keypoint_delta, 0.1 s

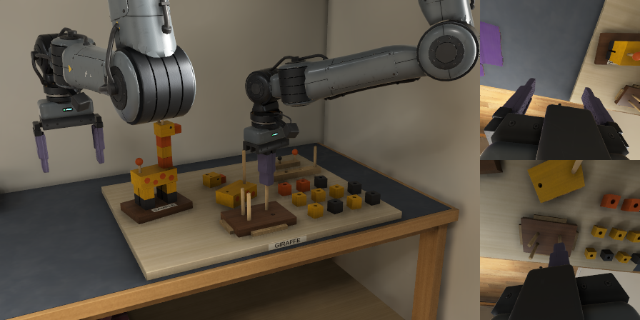R 50 412 1064, 0 100 0, 74 0 68, 0. L -336 322 954, 0 100 0, 90 0 44, 94. Base. Camera 522, -1 33 95, 100 2 0

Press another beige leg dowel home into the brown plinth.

R499501499501501501501501501 L500500500 B500500500
